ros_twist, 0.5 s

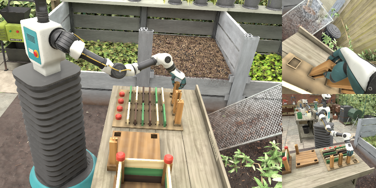R 559 -604 163, 0 0 -100, 64 -77 0, 22, tips 15 27 124, 22 64 126, 4 64 125, -12 57 122, -28 60 109. Base. Camera -791 -1382 1045, 66 53 -53, 65 -76 5

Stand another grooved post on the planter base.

twist: {linear: {x: -0.030, y: 0.041, z: 0.118}, angular: {x: 0.00, y: 0.00, z: 0.11}}
gripper: {position: 0.007}
thumb: {thumb_x: 0.000, thumb_y: 0.000, thumb_z: 0.000}
index: {index_x: 0.000, index_y: 0.000, index_z: 0.000}
middle: {middle_x: 0.000, middle_y: 0.000, middle_z: 0.000}
ring: {ring_x: 0.000, ring_y: 0.000, ring_z: 0.000}
little: {little_x: 0.000, little_y: 0.000, little_z: 0.000}
cmd_vel: {linear: {x: 0.000, y: 0.000}, angular: {z: 0.000}}
